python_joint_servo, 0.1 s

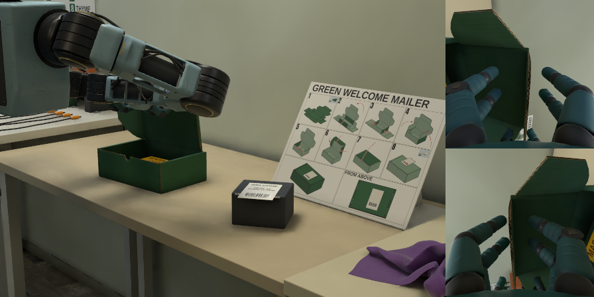R joints 63 35 -98 136 -21 -102 -87, 457 -71 234, 98 -1 -21, -21 0 -98, 29, tips 19 -25 131, 19 20 130, -19 20 130, -19 -24 131. L joints 63 35 -99 136 -20 -102 -87, 458 71 234, 98 1 -21, 21 0 98, 59, tips 19 38 131, 19 -37 131, -19 -37 131, -19 38 131. Torso joints 723. Base. Camera -772 -1395 524, 71 66 -23, 68 -74 -1
right.servo_j([1.095, 0.613, -1.718, 2.366, -0.359, -1.787, -1.520])
right.gripper.move(0.029)
right.move_thumb(0.019, -0.025, 0.131)
right.move_index(0.019, 0.020, 0.130)
right.move_middle(-0.019, 0.020, 0.130)
right.move_ring(-0.019, -0.024, 0.131)
left.servo_j([1.105, 0.615, -1.725, 2.366, -0.352, -1.786, -1.512])
left.gripper.move(0.059)
left.move_thumb(0.019, 0.038, 0.131)
left.move_index(0.019, -0.037, 0.131)
left.move_middle(-0.019, -0.037, 0.131)
left.move_ring(-0.019, 0.038, 0.131)
torso.move(0.723)
base.move(0.000, 0.000, 0.000)

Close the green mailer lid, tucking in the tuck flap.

right.servo_j([1.169, 0.599, -1.359, 2.412, 0.285, -1.846, -1.663])
right.gripper.move(0.059)
right.move_thumb(0.019, -0.038, 0.131)
right.move_index(0.019, 0.036, 0.131)
right.move_middle(-0.019, 0.037, 0.131)
right.move_ring(-0.019, -0.041, 0.131)
left.servo_j([1.180, 0.607, -1.367, 2.409, 0.297, -1.835, -1.656])
